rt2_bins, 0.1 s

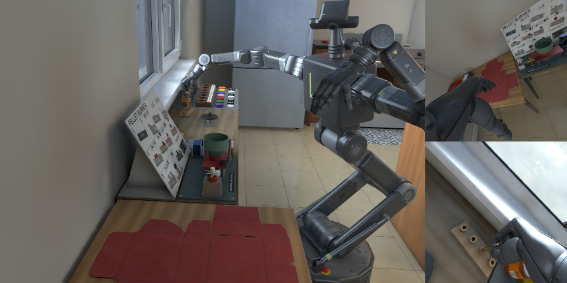R 493 -709 94, 0 1 -100, 99 -15 0, 0, tips 15 36 124, 16 57 125, 7 44 70, -10 40 62, -21 40 56. L 327 427 334, 0 0 -100, -100 0 0, 96, tips 15 12 123, 21 -106 124, 4 -106 125, -13 -107 122, -28 -104 102. Base. Camera 962 1341 630, -27 -89 -36, -96 28 2

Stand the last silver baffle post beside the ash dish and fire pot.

0 128 128 129 128 128 128 254 128 128 128 128 128 128 128 128 127 128 128 127 128 128 127 128 128 128 128 128 128 0 128 128 128 128 128 128 128 128 128 128 128 128 128 128 128 128 128 128
